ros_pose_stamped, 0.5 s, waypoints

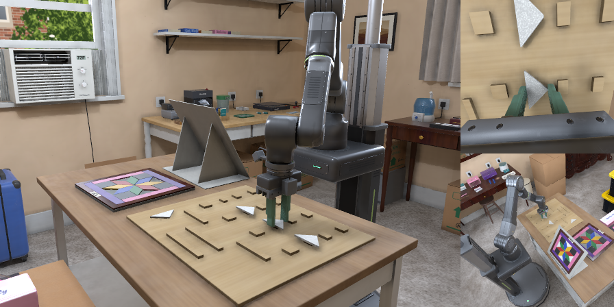R 532 242 29, 0 -1 -100, -100 -1 0, 36. Base. Camera 1174 888 428, -59 -77 -25, -80 60 0
pose: {position: {x: 0.5322, y: 0.2421, z: 0.0286}, orientation: {x: 0.712, y: -0.703, z: 0.001, w: 0.003}}
gripper: {position: 0.0362}
base: {forward: 0.0000, left: 0.0000, turn_left: 0.000}

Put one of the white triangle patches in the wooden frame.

pose: {position: {x: 0.5517, y: 0.2023, z: 0.0603}, orientation: {x: 0.712, y: -0.703, z: 0.000, w: 0.002}}
gripper: {position: 0.0324}
base: {forward: 0.0000, left: 0.0001, turn_left: 0.000}
